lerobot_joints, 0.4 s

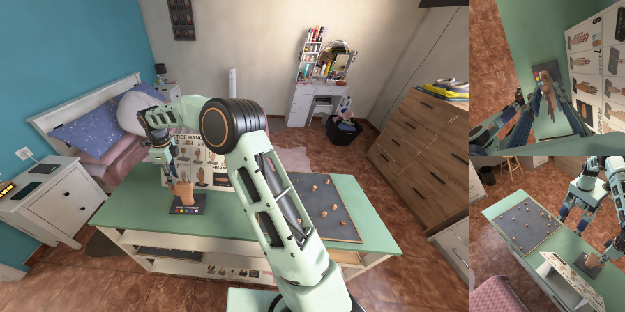R joints -33 46 23 69 -17 69 -38, 451 442 1024, 0 0 -100, 100 7 0, 30. Torso joints 397. Base. Camera 5 142 1543, 76 6 -65, 8 -100 0
{"j1.pos": -33.5, "j2.pos": 45.7, "j3.pos": 22.9, "j4.pos": 68.9, "j5.pos": -17.2, "j6.pos": 68.7, "j7.pos": -37.7, "grip.pos": 22, "t1.pos": 397.1, "forward.pos": 0.0, "left.pos": 0.0, "turn_left.pos": 0.0}

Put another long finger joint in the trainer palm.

{"j1.pos": -33.5, "j2.pos": 44.6, "j3.pos": 23.1, "j4.pos": 67.7, "j5.pos": -16.8, "j6.pos": 70.8, "j7.pos": -37.8, "grip.pos": 22, "t1.pos": 397.1, "forward.pos": 0.0, "left.pos": -0.1, "turn_left.pos": 0.0}
